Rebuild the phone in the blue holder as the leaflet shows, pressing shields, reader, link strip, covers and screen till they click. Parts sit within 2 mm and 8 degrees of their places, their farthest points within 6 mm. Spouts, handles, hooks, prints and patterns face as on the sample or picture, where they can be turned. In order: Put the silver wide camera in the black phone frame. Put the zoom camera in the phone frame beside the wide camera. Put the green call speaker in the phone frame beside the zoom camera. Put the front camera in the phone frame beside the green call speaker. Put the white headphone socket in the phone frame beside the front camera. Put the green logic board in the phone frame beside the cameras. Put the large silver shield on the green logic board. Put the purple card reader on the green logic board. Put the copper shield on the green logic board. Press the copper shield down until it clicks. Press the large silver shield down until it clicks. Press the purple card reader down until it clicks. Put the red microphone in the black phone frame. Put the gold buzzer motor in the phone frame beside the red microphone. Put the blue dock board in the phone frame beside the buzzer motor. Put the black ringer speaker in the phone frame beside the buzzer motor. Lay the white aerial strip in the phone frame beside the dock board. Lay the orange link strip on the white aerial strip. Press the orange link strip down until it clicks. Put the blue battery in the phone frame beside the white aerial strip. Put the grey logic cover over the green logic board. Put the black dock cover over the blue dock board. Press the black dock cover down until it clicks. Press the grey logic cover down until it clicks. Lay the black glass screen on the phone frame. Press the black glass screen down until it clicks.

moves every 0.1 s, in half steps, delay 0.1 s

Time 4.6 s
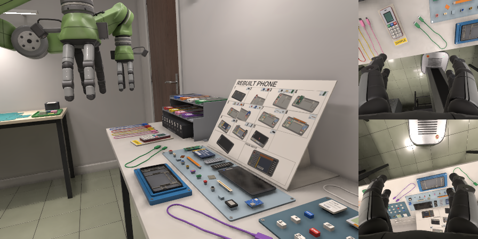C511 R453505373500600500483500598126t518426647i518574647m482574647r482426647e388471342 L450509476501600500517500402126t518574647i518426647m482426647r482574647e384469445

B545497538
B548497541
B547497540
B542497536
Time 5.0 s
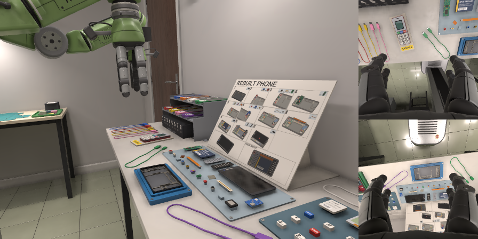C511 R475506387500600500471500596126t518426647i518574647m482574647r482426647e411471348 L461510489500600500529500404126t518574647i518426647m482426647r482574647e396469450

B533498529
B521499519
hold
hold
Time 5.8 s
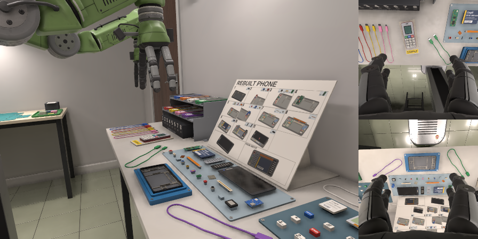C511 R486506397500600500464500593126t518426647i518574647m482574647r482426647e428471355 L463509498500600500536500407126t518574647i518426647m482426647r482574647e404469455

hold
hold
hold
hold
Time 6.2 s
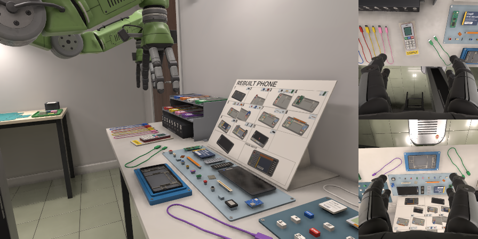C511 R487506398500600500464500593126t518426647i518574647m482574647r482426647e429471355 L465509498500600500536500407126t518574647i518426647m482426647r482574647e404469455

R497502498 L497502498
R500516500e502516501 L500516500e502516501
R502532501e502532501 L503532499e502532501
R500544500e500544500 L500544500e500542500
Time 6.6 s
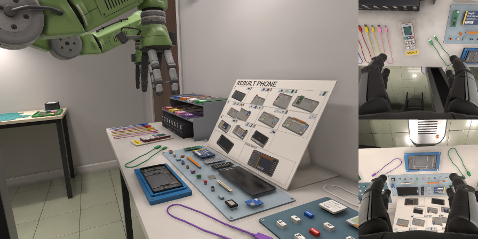C511 R487510398500600500464500593126t518426647i518574647m482574647r482426647e429475355 L464513498500600500536500407126t518574647i518426647m482426647r482574647e405473455

R499552497e498552499 L498552499e498548499
R498548496e500548500 L497548498e498548499
R497542498e500542500 L497540498e500544500
R497538498e500540500 L497538498e502540501
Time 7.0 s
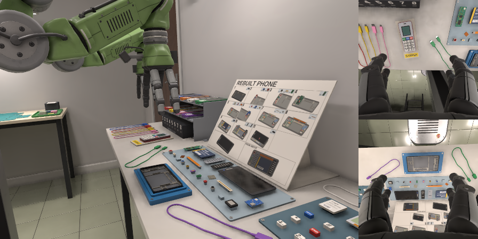C511 R487519397500600500464500593126t518426647i518574647m482574647r482426647e429483355 L464523498500600500536500407126t518574647i518426647m482426647r482574647e404481455

R498540499e502542501 L498540499e502542501
R500534500e502536501 L500534500e502538501
R500520500e501524503 L500520500e502528504
R498506499 Le500510500
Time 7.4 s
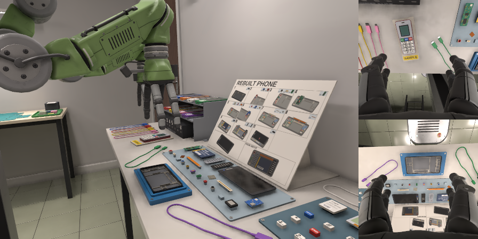C511 R487528398500600500464500593126t518426647i518574647m482574647r482426647e429493355 L465531498500600500536500407126t518574647i518426647m482426647r482574647e405491455

hold
hold
Re500502500 Le502502501
hold
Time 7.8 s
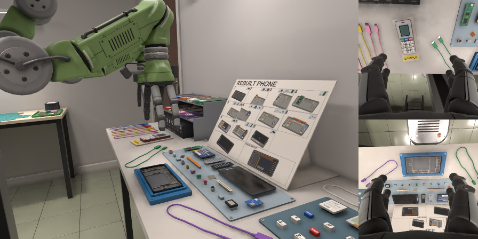C511 R486528398500600500464500593126t518426647i518574647m482574647r482426647e429493355 L464531498500600500536500407126t518574647i518426647m482426647r482574647e405491455

E493503
E472512
E445523
E426531
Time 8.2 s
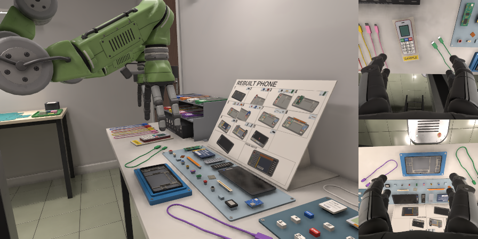C511 R487528398500600500464500593126t518426647i518574647m482574647r482426647e429493355 L465531498500600500536500407126t518574647i518426647m482426647r482574647e405491455

E428530
E451520
L499500498
hold
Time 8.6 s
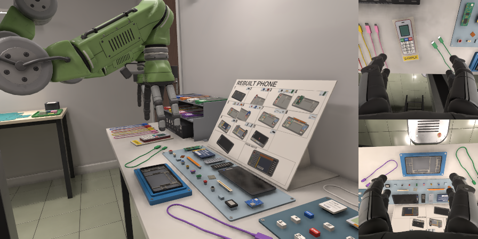C511 R487528398500600500464500593126t518426647i518574647m482574647r482426647e429493355 L464531498500600500536500407126t518574647i518426647m482426647r482574647e405491455

hold
hold
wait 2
R497502504500494500500t500503500i500498500m500498500r500502500
R498504510500486502500t500508500i500492500m500492500r500508500
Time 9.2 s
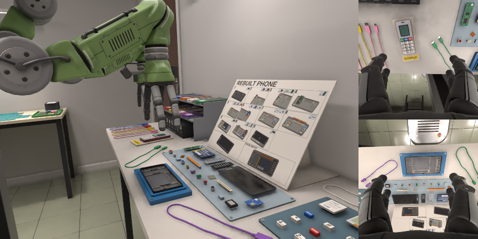C511 R487528398500600500464500593126t518426647i518574647m482574647r482426647e429493355 L464531498500600500536500407126t518574647i518426647m482426647r482574647e404491455

R499506516500482502500t500512500i500488500m500488500r500512500
R498510522500480502500t500511500i500489500m500489500r500511500
R498514524500480502500t500508500i500489500m500489500r500511500
R500512526500480502500t500506500i500489500m500489500r500511500
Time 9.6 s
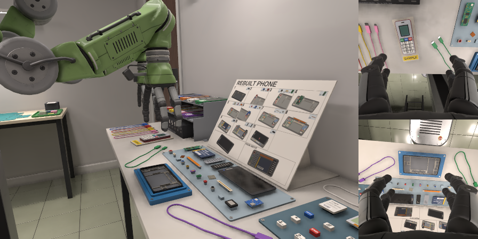C511 R487530401498600499453500588108t518438647i518562647m482562647r482438647e431493357 L464531498500600500536500407126t518574647i518426647m482426647r482574647e405491455

R499514528500480502500t500504500i500489500m500489500r500511500
R498514526500480502500t500505500i500489500m500489500r500511500
R500514526500480500500t500507500i500489497m500489497r500511497
R500516526500480500500t500508500i500489493m500489493r500511493
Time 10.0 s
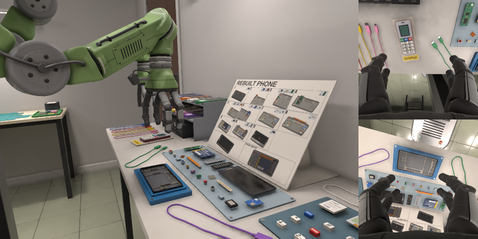C511 R487533408497600498438500579087t518445647i518548647m482548647r482452647e435495361 L464531498500600500536500407126t518574647i518426647m482426647r482574647e404491455

R499516528500480502500t500509499i500488487m500488487r500512487
R500514526498480502500t500509496i500488486m500488486r500512486
R500516526498480500500t500509493i500489490m500489490r500511490
R499516528500482500500t500509490i500490495m500490495r500510495
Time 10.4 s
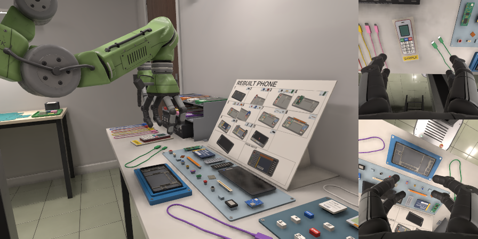C511 R487537414496600495427500568059t518457645i518532633m482532633r482468633e438496365 L464531498500600500536500407126t518574647i518426647m482426647r482574647e404491455

R499516528500482502500t500511488i500491499m500491499r500509499
R500516526500480502500t500511491i500488500m500488500r500512500
R500516526500480500500t500509494i500495500m500495500r500505500
R499518528500480500500t500508498i500495500m500495500r500505500
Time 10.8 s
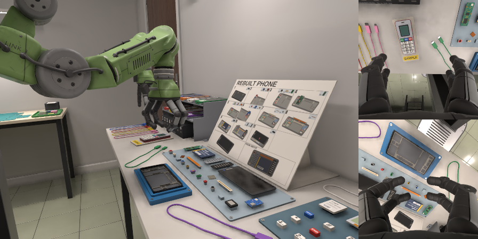C511 R487541421495600494418500557034t518470632i518520631m482520631r482480631e440497369 L464531498500600500536500407126t518574647i518426647m482426647r482574647e404491455

R501518529500480500500t500507499i500497500m500497500r500503500
R500518526498480502500
R500518526498480502500t500504500
R501520529500480500500t500505500
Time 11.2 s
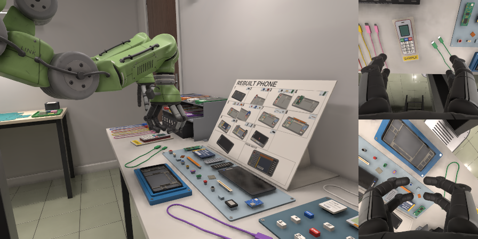C511 R488545427495600491410500543023t518478631i518517631m482517631r482483631e443498374 L464531498500600500536500407126t518574647i518426647m482426647r482574647e404491455

R499520528500480500500t500505500
R499520528500480500500t500502499i500497499m500497499r500503499
R502520527498480500500t500504497i500492496m500492496r500508496
R501520529498480500500t500501500i500501500m500501500r500499500
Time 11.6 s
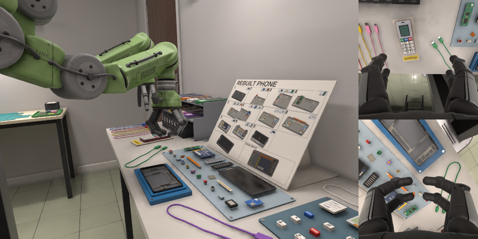C511 R488550433496599490405500531017t518483631i518516631m482516631r482484631e445498378 L464531498500600500536500407126t518574647i518426647m482426647r482574647e404491455

R499522528500482500500i500502501m500502501r500498501
R499522528500482500500
R499522528498480500500
R501522529498480500500
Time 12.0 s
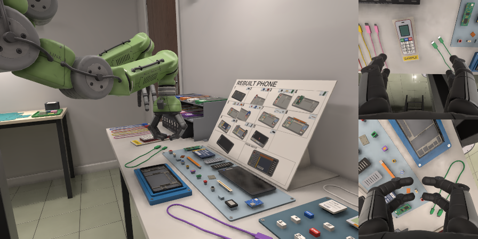C511 R488555440498599487401500514016t518484630i518516631m482516631r482484631e447499385 L464531498500600500536500407126t518574647i518426647m482426647r482574647e404491455

R501522529500480500500
R502522527500480500500
R499524528500480500500 L498498498
R499524528500480498500
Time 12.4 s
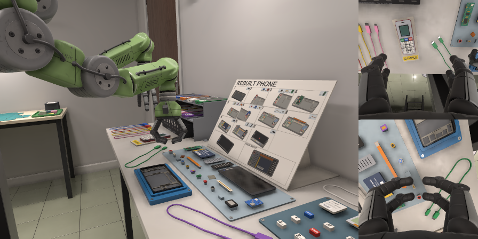C511 R489561447499599485400499499016t518484631i518516631m482516631r482484631e449498391 L464531498500600500536500407126t518574647i518426647m482426647r482574647e404491455

R500522526498480498500
R500520522498480500500
R501516518500480500500
R502514514500480498500
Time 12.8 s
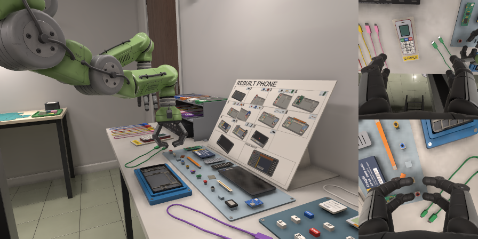C511 R489565452502599484401499486016t518484631i518516631m482516631r482484631e450498396 L464531498500600500536500407126t518574647i518426647m482426647r482574647e404491455

R500512510500484498500
R501508506500488500500
R500504502
R500500498500498500500
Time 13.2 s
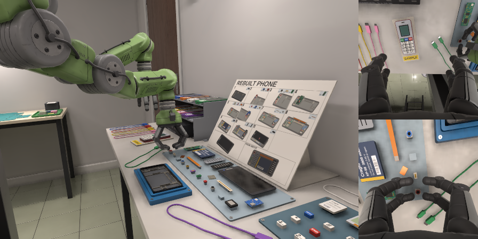C511 R490568455504598483404499473016t518484631i518516631m482516631r482484631e450497398 L464531498500600500536500407126t518574647i518426647m482426647r482574647e404491455

R500498498
hold
hold
R498498498
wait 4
R499498496
hold
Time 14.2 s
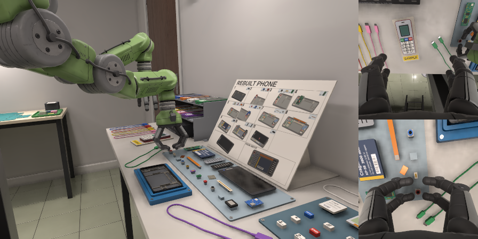C511 R490568455504598483404499472016t518484631i518516631m482516631r482484631e450497398 L464531498500600500536500407126t518574647i518426647m482426647r482574647e404491455

hold
hold
R500500498500490498500
R503502496500482498500
R501504496500486500500
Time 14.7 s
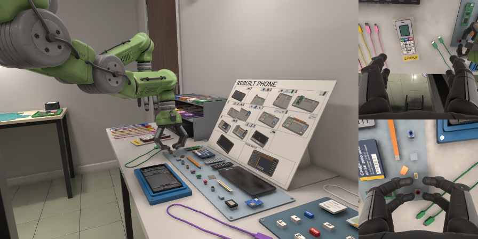C511 R490569455506598484405500468016t518484631i518516631m482516631r482484631e450498398 L464531498500600500536500407126t518574647i518426647m482426647r482574647e404491455

R500508498
R500508498
R498504498
R498502498
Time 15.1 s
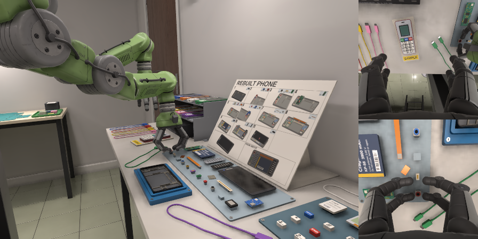C511 R490570455506598484407500464016t518484631i518516631m482516631r482484631e450498398 L464531498500600500536500407126t518574647i518426647m482426647r482574647e404491455

hold
hold
Rt500503500i500497500m500497500r500503500
Rt500505500i500495500m500495500r500505500
Rt500505500i500495500m500495500r500505500
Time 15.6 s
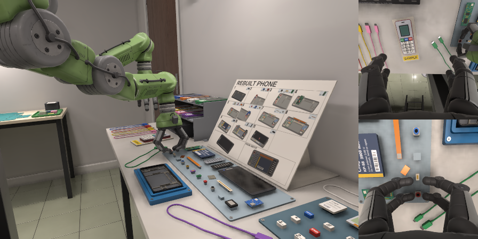C511 R490571455506598484407500464013t518485631i518515631m482515631r482485631e450498398 L464531498500600500536500407126t518574647i518426647m482426647r482574647e404491455

Rt500504500i500495500m500495500r500505500
Rt500503500i500495500m500499500r500501500
Rt500503500i500495500
Rt500504500i500495500r500500499
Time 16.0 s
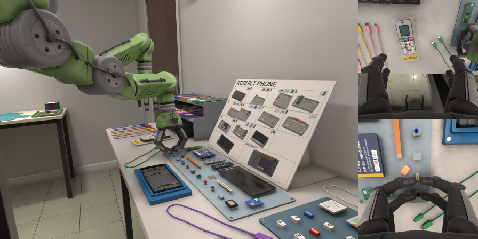C511 R490571455506598484407500464004t518490631i518509631m482512632r482488632e450498398 L464531498500600500536500407126t518574647i518426647m482426647r482574647e404491455

Rt500504500i500496500
Rt500504500
Rt500500499i500497498m500496498r500504498
Rt500500498i500496497r500505498
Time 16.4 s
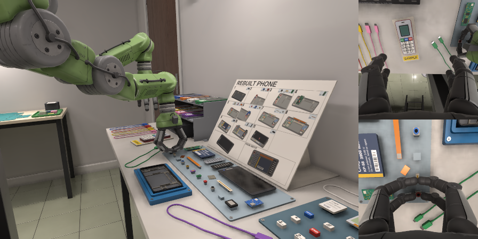C511 R490571455506598484407500464000t518493631i518506632m482512631r482487631e450498398 L464531498500600500536500407126t518574647i518426647m482426647r482574647e404491455

Rt500501498i500495497m500494498r500506498
hold
hold
R498494498
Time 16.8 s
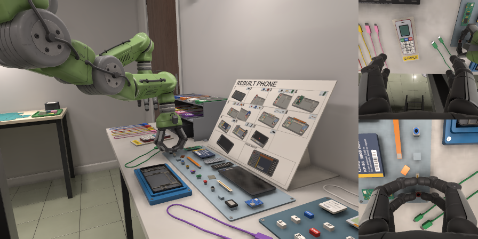C511 R490571455506598484407500464000t518492630i518505631m482512632r482488632e450498398 L464531498500600500536500407126t518574647i518426647m482426647r482574647e404491455

R498486498
R496482485502500498500
R495484467505500495500
R491488444505500493500
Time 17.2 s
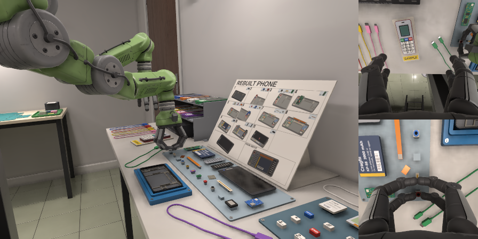C511 R490568454507599484407501464000t518492630i518505631m482512632r482488632e449498396 L464531498500600500536500407126t518574647i518426647m482426647r482574647e404491455

R486488425505500493500i500497498
R486490415505500493500
R484492410505500493500t500501499
R486496413504502490500
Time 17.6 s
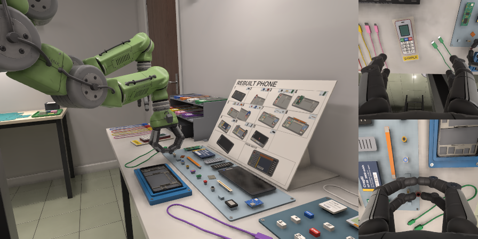C511 R487566437513599490407508464000t518492630i518505630m482512632r482488632e439506375 L464531498500600500536500407126t518574647i518426647m482426647r482574647e404491455

R487498421504502490500i500498498
R489500433505500493500
R491504446505500493500
R493506458503500492500
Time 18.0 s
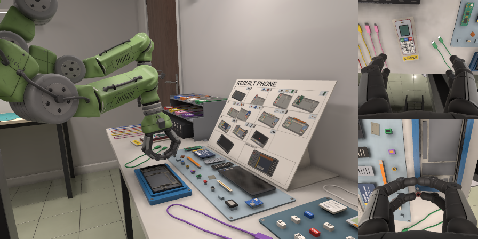C511 R485565423519598494408515465000t518492630i518505630m482512632r482488632e432508362 L464531498500600500536500407126t518574647i518426647m482426647r482574647e404491455

R493508468503500494500
R497510483
R497512493
R498512498
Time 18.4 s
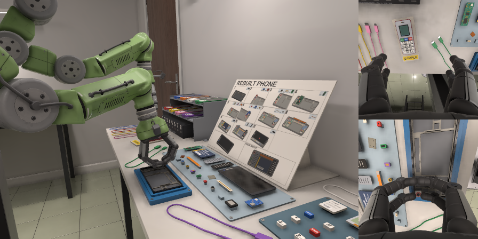C511 R484567416522597496408520465000t518492630i518505630m482512632r482488632e427510355 L464531498500600500536500407126t518574647i518426647m482426647r482574647e405491455

R498508500
R498504500
hold
R500500498
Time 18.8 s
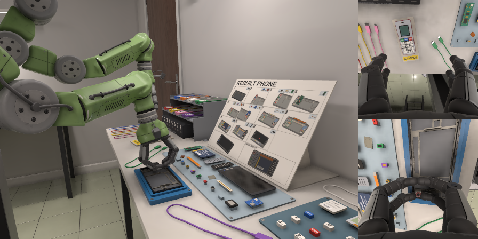C511 R484569416522597496408519465000t518492630i518505630m482512632r482488632e427510355 L464531498500600500536500407126t518574647i518426647m482426647r482574647e404491455

hold
hold
R498500500
hold
hold
hold
R498500500
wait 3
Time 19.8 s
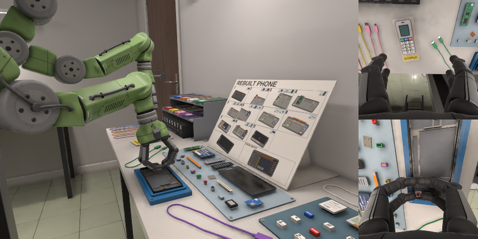C511 R484569416522597496408519465000t518492630i518505630m482512632r482488632e427510355 L464531498500600500536500407126t518574647i518426647m482426647r482574647e404491455

hold
R498496500
R498498500
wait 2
R500500498
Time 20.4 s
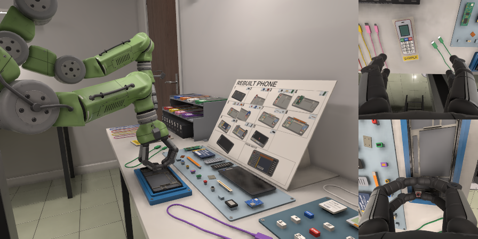C511 R484569416522597496408519465000t518492630i518505630m482512632r482488632e427510355 L464531498500600500536500407126t518574647i518426647m482426647r482574647e404491455

hold
hold
R498498500
R498496500
R498498498
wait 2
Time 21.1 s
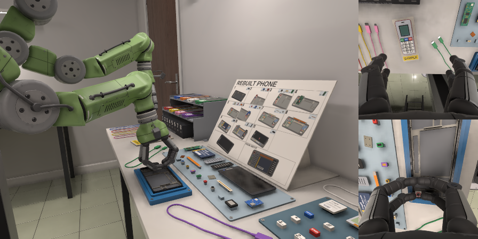C511 R484569416522597496408519465000t518492630i518505630m482512632r482488632e427510355 L464531498500600500536500407126t518574647i518426647m482426647r482574647e404491455

hold
hold
R498498500
hold
R500500500
hold
R498500498
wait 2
